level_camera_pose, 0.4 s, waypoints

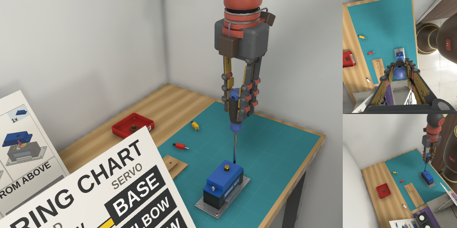R 118 392 618, 1 100 -1, 70 -1 -71, 31. Camera 613, -3 55 84, 100 5 0
R530598404501600499570499429031

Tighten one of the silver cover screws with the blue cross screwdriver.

R530598404500600500600500494022
